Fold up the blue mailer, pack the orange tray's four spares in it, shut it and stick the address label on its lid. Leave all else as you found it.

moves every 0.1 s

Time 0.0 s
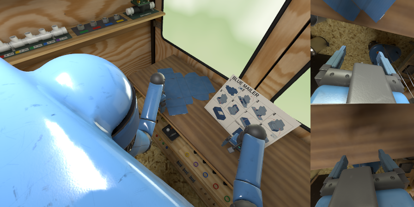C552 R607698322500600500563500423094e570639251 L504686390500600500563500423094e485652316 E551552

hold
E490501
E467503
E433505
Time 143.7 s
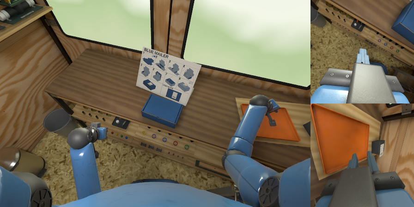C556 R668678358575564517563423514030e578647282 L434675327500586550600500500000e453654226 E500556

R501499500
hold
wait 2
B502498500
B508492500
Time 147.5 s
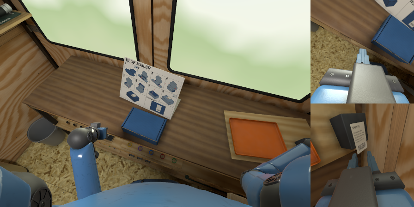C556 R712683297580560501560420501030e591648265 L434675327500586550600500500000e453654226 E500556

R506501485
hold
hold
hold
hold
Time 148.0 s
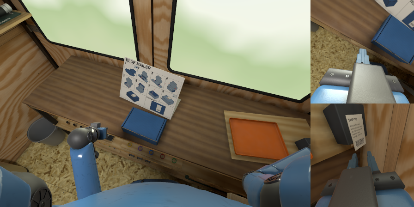C556 R713683293580560500560420500030e592647264 L434675327500586550600500500000e453654226 E500556

R501507500500501493500
R502513499500501487500
R502515499500500486500
R502514500500500486500
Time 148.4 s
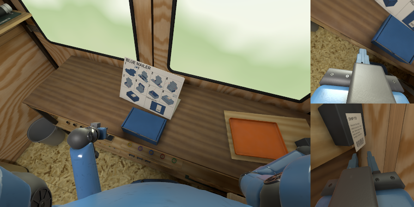C556 R714688293588548499548412500030e590649263 L434675327500586550600500500000e453654226 E500556

R501514500500500487500
R501512500500500488500
R504510500500500489500
R509508501500499491500
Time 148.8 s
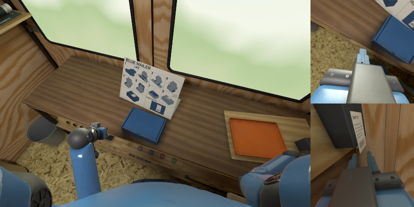C556 R715693293594533499533406500030e590648264 L434675327500586550600500500000e454654226 E500556

R514506501500499493500
R517505501500500494500
R518503501
R514501501501500498500
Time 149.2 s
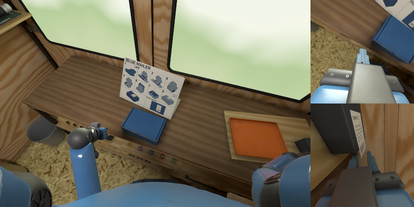C556 R722696293597523500523403500030e601642267 L434675327500586550600500500000e453654226 E500556

hold
R501499500
hold
hold
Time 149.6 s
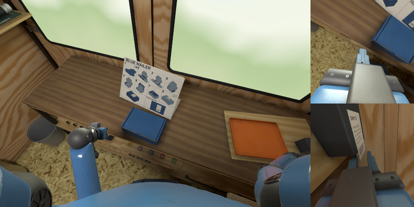C556 R724696294597522500522403500030e604640268 L434675327500586550600500500000e454654226 E500556

hold
R500501500500500500470
hold
R500499500
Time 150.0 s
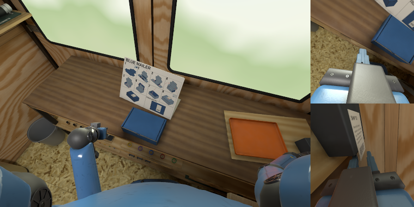C556 R724696293597522500522403500021e604640268 L434675327500586550600500500000e453654226 E500556

hold
hold
hold
hold
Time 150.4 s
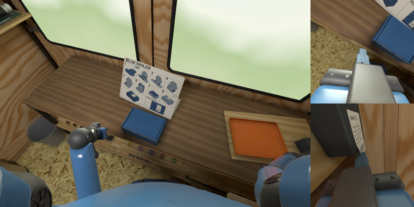C556 R724696294597522500522403500000e604640268 L434675327500586550600500500000e453654226 E500556

hold
R500498499499500500500
R500489496493500500500
R500478494488500500500
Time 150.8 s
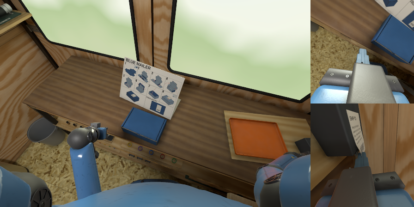C556 R724695293597522500522403502000e602641268 L434675327500586550600500500000e453654226 E500556

R500470496485500500500
R499466499484500500500
R496463505483501500500
R493461511482502500500
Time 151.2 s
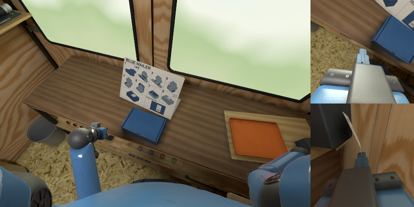C556 R723680293597521494522406526000e595645266 L434675327500586550600500500000e454654226 E500556

R484468523485503499500
R475478534491504498500
R469486541495506498500
R466490543497507498500
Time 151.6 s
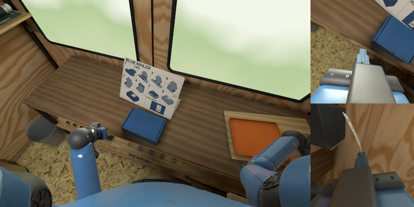C556 R713669306597518484523411539000e590646272 L434675327500586550600500500000e453654226 E500556

R462493539498506498500
R456496533499506498500
R451499526499506498500
R448500521499506498500
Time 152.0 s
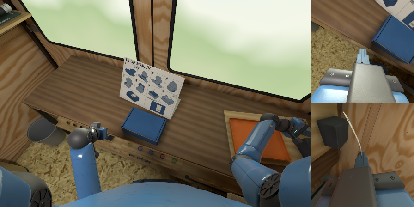C556 R694667321596516475525411539000e583647278 L434675327500586550600500500000e453654226 E500556

R447501518499505498500
R447502517499505498500
R446502515499505498500
R445501512499505498500
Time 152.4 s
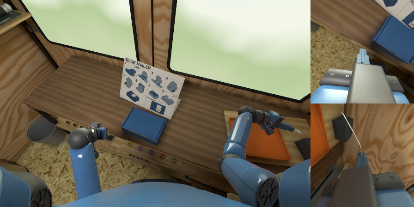C556 R670668329594513468525411538000e574649280 L434675327500586550600500500000e453654226 E500556

R445502508499506498500
R444502505499505498500
R445502503499505498500
R448502502499505498500
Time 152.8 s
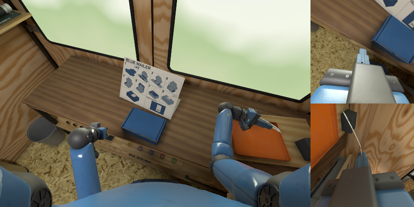C556 R645669331592510461526411538000e566651279 L434675327500586550600500500000e453654226 E500556

R455501502499504498500
R465501502499503499500
R479501501
R492501500
